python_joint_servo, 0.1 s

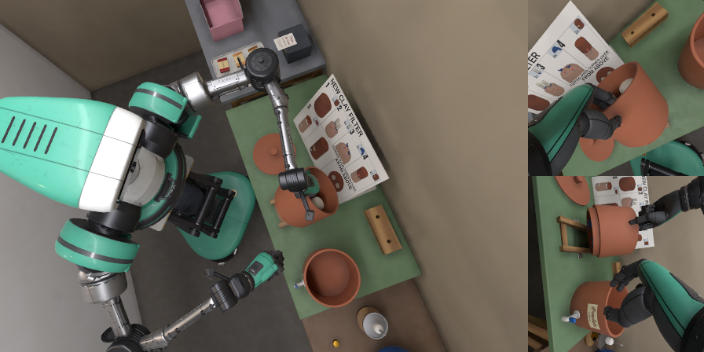R joints 51 54 -47 122 67 -60 -37, 483 -103 244, 49 -5 -87, 11 99 1, 35, tips 15 22 124, 24 72 126, 6 71 125, -10 40 66, -21 40 60. L joints 99 46 -93 106 80 -91 102, 475 143 243, -30 -28 -91, -68 -61 41, 0, tips 15 -49 121, 25 -64 126, 5 -64 126, -10 -43 56, -22 -42 51. Torso joints 277. Base. Camera 501 -15 1191, -16 19 -97, 93 37 -9
right.servo_j([0.891, 0.951, -0.825, 2.131, 1.172, -1.042, -0.650])
right.gripper.move(0.035)
right.move_thumb(0.015, 0.022, 0.124)
right.move_index(0.024, 0.072, 0.126)
right.move_middle(0.006, 0.071, 0.125)
right.move_ring(-0.010, 0.040, 0.066)
right.move_little(-0.021, 0.040, 0.060)
left.servo_j([1.730, 0.806, -1.629, 1.850, 1.391, -1.592, 1.779])
left.gripper.move(0.000)
left.move_thumb(0.015, -0.049, 0.121)
left.move_index(0.025, -0.064, 0.126)
left.move_middle(0.005, -0.064, 0.126)
left.move_ring(-0.010, -0.043, 0.056)
left.move_little(-0.022, -0.042, 0.051)
torso.move(0.277)
base.move(0.000, 0.000, 0.000)

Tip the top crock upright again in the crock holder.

right.servo_j([0.882, 0.955, -0.828, 2.135, 1.167, -1.034, -0.649])
right.move_index(0.023, 0.071, 0.126)
right.move_little(-0.021, 0.040, 0.059)
left.servo_j([1.750, 0.799, -1.655, 1.908, 1.293, -1.616, 1.841])
left.move_thumb(0.019, -0.073, 0.106)
left.move_index(0.021, -0.044, 0.118)
left.move_middle(0.005, -0.046, 0.117)
left.move_ring(-0.010, -0.043, 0.055)
left.move_little(-0.021, -0.041, 0.052)
torso.move(0.279)
